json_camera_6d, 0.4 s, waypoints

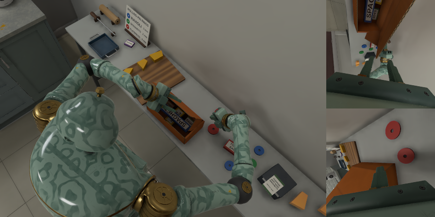R 252 45 1217, -35 -9 93, 56 78 29, 0. L 54 -14 1048, 76 34 56, 49 -86 -14, 39. Base. Camera 1227, -1 -47 -88
{"right": {"position": [0.252, 0.045, 1.217], "rotation": [0.750, -0.622, 0.226, 0.558, 0.778, 0.287], "gripper": 0.000}, "left": {"position": [0.054, -0.014, 1.048], "rotation": [-0.428, -0.382, 0.819, 0.492, -0.859, -0.143], "gripper": 0.039}, "base": [0.000, 0.000, 0.000]}

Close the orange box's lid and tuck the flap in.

{"right": {"position": [0.239, 0.039, 1.243], "rotation": [0.718, -0.616, 0.324, 0.490, 0.778, 0.394], "gripper": 0.000}, "left": {"position": [0.071, -0.011, 1.041], "rotation": [-0.339, -0.455, 0.824, 0.624, -0.764, -0.165], "gripper": 0.039}, "base": [0.000, 0.000, 0.000]}
